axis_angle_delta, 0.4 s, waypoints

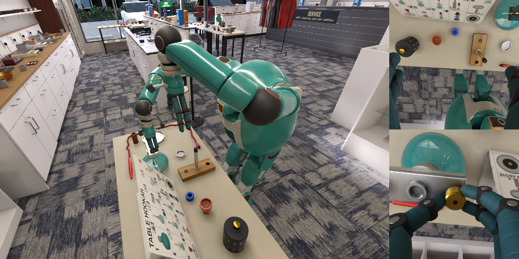R 548 -59 196, 1 0 -100, -16 99 0, 17, tips 0 -18 145, 12 16 146, -12 16 146. L 464 171 492, -1 0 -100, 0 -100 0, 126, tips 0 75 145, 12 -74 147, -12 -74 147. Base. Camera 614 698 818, -30 -76 -58, -92 40 -4

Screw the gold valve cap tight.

right position: -0.3 0.0 0.0; rotation: 0.01 0.00 -1.00 53.7; gripper: 0.2; thumb: 0.0 1.9 -0.8; index: 0.0 -1.7 -0.7; middle: 0.0 -1.5 -0.6
left position: -0.1 0.0 0.1
base: 0.0 0.0 0.0
